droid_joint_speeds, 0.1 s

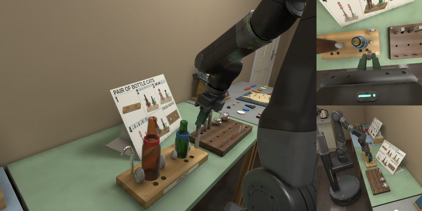R joints 38 11 109 10 46 -32, 327 -254 181, 27 -6 -96, -20 -98 0, 16. Torso joints 377. Base. Camera 124 390 483, 48 -80 -35, -85 -53 5

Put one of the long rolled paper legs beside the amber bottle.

[-0.77, -0.38, 0.39, -0.27, -0.10, 0.93, 0.91, 0.000, 0.000, 0.000, 0.00]
